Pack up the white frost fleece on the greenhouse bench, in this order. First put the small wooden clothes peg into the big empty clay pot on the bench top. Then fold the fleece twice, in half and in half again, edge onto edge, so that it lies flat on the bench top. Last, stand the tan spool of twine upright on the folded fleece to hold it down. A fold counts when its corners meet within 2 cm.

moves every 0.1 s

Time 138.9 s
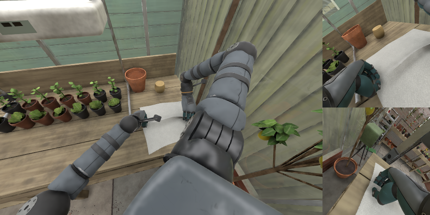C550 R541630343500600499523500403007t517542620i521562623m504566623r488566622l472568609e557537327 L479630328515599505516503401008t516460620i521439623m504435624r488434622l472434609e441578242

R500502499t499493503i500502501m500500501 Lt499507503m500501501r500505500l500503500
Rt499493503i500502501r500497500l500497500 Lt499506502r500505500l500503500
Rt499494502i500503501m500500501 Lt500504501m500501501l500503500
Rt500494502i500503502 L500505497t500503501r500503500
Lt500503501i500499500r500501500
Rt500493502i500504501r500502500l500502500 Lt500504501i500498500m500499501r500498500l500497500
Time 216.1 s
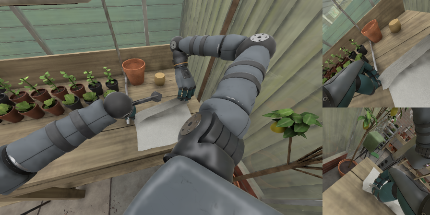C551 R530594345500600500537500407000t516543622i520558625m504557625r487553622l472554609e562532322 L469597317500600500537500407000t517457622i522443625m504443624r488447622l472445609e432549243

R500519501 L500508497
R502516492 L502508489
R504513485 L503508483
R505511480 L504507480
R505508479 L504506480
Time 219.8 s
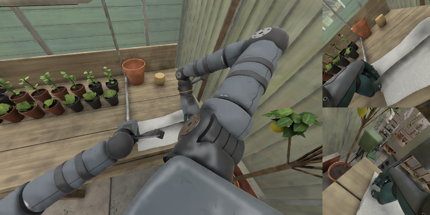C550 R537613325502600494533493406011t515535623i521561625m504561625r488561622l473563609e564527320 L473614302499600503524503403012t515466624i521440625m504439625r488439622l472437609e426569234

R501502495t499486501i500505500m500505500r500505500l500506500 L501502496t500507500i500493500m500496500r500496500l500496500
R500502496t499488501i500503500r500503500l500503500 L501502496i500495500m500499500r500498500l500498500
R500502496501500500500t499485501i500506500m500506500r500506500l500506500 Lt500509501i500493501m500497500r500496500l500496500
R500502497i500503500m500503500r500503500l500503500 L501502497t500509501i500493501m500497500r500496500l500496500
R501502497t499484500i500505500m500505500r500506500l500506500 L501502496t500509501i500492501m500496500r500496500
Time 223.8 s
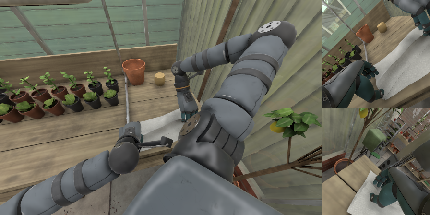C550 R532609327500600500540500408025t515527624i521567625m504567625r487568622l472570610e564525318 L477609298498599510524511403044t515483624i521424626m504424625r488423622l473421609e426570234

R500513499t500501500i500499500m500499500 L500510498e503513497
R500508498t500497500i500501500m500501500 L500507498e504511498
R501503498 Le503507499
L500501499
R500500499
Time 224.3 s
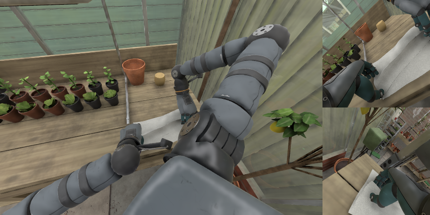C550 R532612327500600500540500408026t515527624i521567625m504567625r487568622l472570610e563526320 L477612298498599510524510403044t515483624i521424626m504424625r488423622l473421609e427575233

hold
Rt500499500i500501500m500501500l500501500
R500502499499500500500 L500503499
R500504499499499500500 L500506499
R500503499 L500507499
R500501498 L500506499t500499500
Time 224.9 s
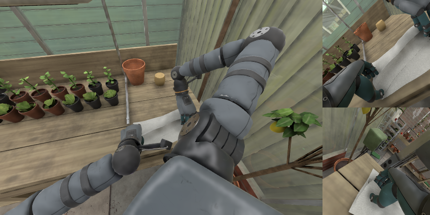C550 R532613327500600499540499409027t515526624i521568625m504568625r487568622l472571610e562528321 L477613298498599510523511403044t514483624i521424626m504424625r488423622l473421609e427576232

R500501498
Rt500498500i500503500m500502500r500502500l500502500 L499504498
R501501499t500497501 L499503498t502499501
R501501498t500495501i500506501m500504501r500504500l500504500 L499502499
R501501497t500494501m500504501
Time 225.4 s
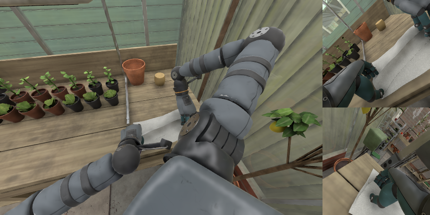C550 R532614327500600499540499409030t515525624i521570625m504570625r487571622l472573610e562528321 L477613298498600510524510403043t515483624i521424626m504424625r488423622l473421609e427575233

R501502497t501493501i500506501m501505501r500503500l500503500
R501501497t500492500i499506500m501506500r500503500l500502500 Lt501500500
R501501497r500502500
R501501497t500491500i500507500m500506500r500503500l500503500 L500502499
R501501497t501492500i500507500m500505500r500503500l500503500
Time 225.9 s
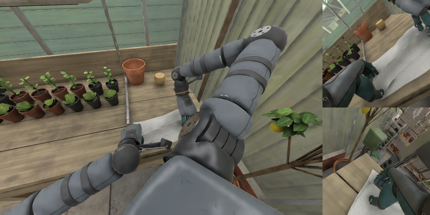C550 R533613326500600499540499409042t515518624i520576625m505576625r487575622l472576610e563527321 L477613298498600510524510403044t515483624i521424626m504424625r488423622l473421609e427575233

R502501496t501491500i500507500m500506500r500504500l500504500
Rt501491500i500507500m500507500r500504500l500504500 L500502498t501499500
R501501497
R501501497t500492500i501505499m499506500r500504500l500504500
R501501497i501504500
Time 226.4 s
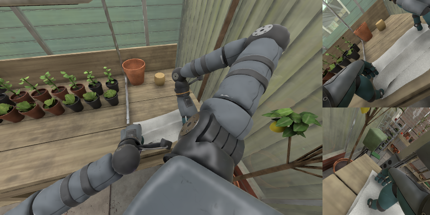C550 R533614325500600499540499409058t515510624i521584625m504583625r487580622l472582610e563526320 L477613298498599510524510403044t515483624i521424626m504424625r488423622l473421609e427575233

R501501497t500493500i501504500m499506501r500504500l500504500
R501501497t500495500
R501501497t500494500i500503500m500505501r500504500l501503500
R502501496t500496500
R502501496t500495500i500504500m500507501r500504500l501502500
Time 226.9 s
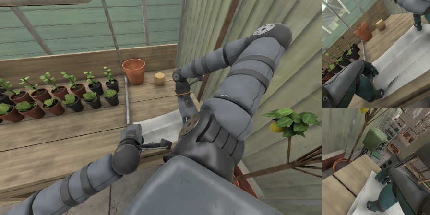C550 R534614324500600499540499409068t515504624i521588625m504587625r487585622l472588610e563526320 L477613298498599510524510403044t515483624i521424626m504424625r488423622l473421609e427575233

R502501497l500502499
R502501497t500496500m501508500r500503500l500503499
R502501497i500499500
R503501497t500496500i500501500m501508500r500504500l499505498 L500503499
R503501497
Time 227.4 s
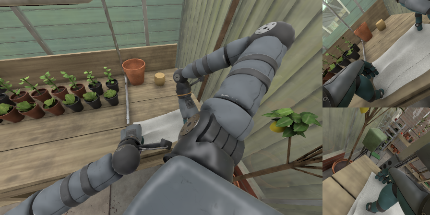C550 R535614323500600499540499409075t514501624i521590625m504592625r487589622l473589609e564525319 L477613298498599510524510403044t515483624i521424626m504424625r488423622l473421609e427576233

R503501497t501496500i500503500m500507500r500504500l499506498 L500502499
R503502497m500508500
R503502497
R502501497
Rt502498499
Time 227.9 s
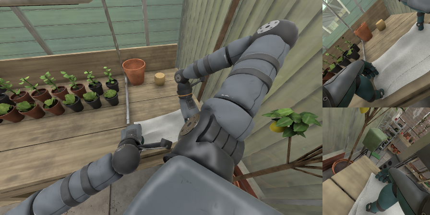C550 R536614322500600499540499409081t514498624i521593625m504596625r487593622l472595607e564524318 L478613298498599510524510403044t515483624i521424626m504424625r488423622l473421609e428575233

Rt502500500m500502500
R501501499t501506501i500496500m500497500r500496500l501496501
Rt501515502i500491501m500494501
Rt501523501i499488501m500492500r500496500
Rt501520500r500497500l500499501
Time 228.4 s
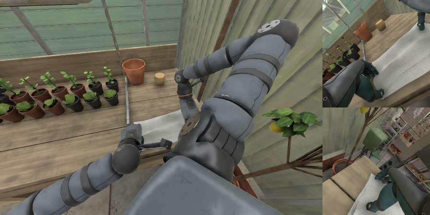C550 R536614322500600500541500409070t514505625i521585626m504594626r487590622l473591608e564524318 L477613298498599510524510403044t515483624i521424626m504424625r488423622l473421609e428576233

Rt501513500i500496500m500495500r500497500l500498501
Rt501506499i500497499m500495500r500493500l500494501
Ri500497499m500495500r500492500l500491500
Rt501501500r500493500
Rt501501500m500496500r500494500l500495500 Lt500500501
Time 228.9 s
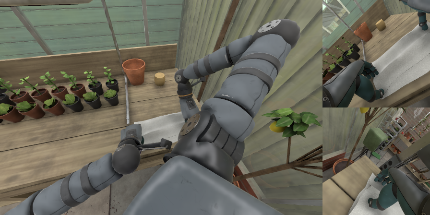C550 R536614322500600500541500409055t514513625i521579625m504587625r487581622l473582609e564524318 L477613298498599510524510403044t515483624i521424626m504424625r488423622l473421609e427576233

Ri500499500l500497500
Rt501501500
Rr500498499l500498500
Rm500499500
R500502499498500499500r500500499l499500500
R500503499498500498500t501500500i500502500r500504500l500503500 Lt501500500
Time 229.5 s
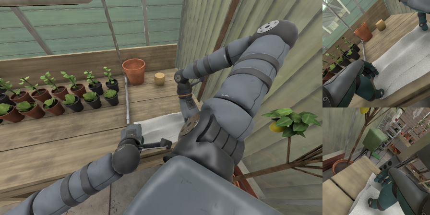C550 R536614322500600499541499409054t515512624i521578625m504584625r487576621l472578609e564524319 L477613298498599510524510403043t515483625i521424626m504424625r488423622l473421609e427575233

Rt500497500i500506500m500501500r500509501l500508500
Rt500496500i500507500m500502500r500509501l501506500 Lt500500499
R501502499t501495500r500506500 Lt500500499
Rl500502500
Rt501495500
Ri500499500
R500501499t501493500i500502500m500502500r500502500l500503500
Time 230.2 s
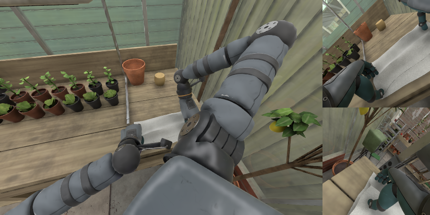C550 R536613322501600499541498409061t514510624i521585625m504585625r487586622l473587609e563525319 L477613298498599510524510403044t515483624i521424626m504424625r488423622l473421609e427576233

Rt502492500
R500502499
hold
Rt501494500i500502500m500502500r500502500l500502499 Lt500500501
hold
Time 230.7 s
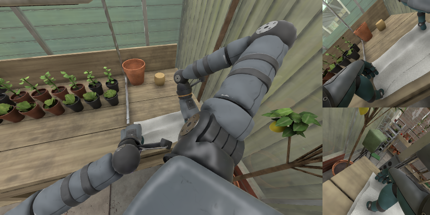C550 R536614322501600498541498409069t515504624i521588625m504588625r487588622l473589609e563525319 L477613298498599510524510403044t515483624i521424626m504424625r488423622l473421609e427576233

hold
Rt501496500i500502500m500502500r500502500
Rt501495500i500502500m500502500r500503500l499505498
R500502499m500502500r500502500
Rt500495500i500503500m500503500r500503500l499506498
R500502499
